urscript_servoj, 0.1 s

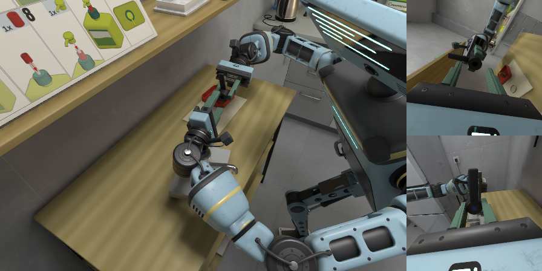R joints 114 65 -73 123 -62 21 -28, 505 -109 268, 38 91 -16, 92 -38 5, 32. L joints 103 18 -64 74 -20 63 -160, 526 -68 262, -38 -91 15, -20 -8 -98, 56. Torso joints 345. Base. Camera 559 495 698, 1 -70 -71, -100 -2 0
servoj([1.9933, 1.1290, -1.2783, 2.1527, -1.0825, 0.3690, -0.4849]) # right
rq_move(180) # right
servoj([1.8041, 0.3189, -1.1162, 1.2922, -0.3459, 1.0924, -2.7932]) # left
rq_move(126) # left
set_torso([0.345])
set_base([0.000, 0.000, 0.0000])

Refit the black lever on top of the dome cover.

servoj([2.0240, 1.1156, -1.2968, 2.1441, -1.1243, 0.3997, -0.4761]) # right
rq_move(255) # right
servoj([1.8428, 0.3563, -1.1450, 1.2706, -0.3361, 1.1379, -2.7863]) # left
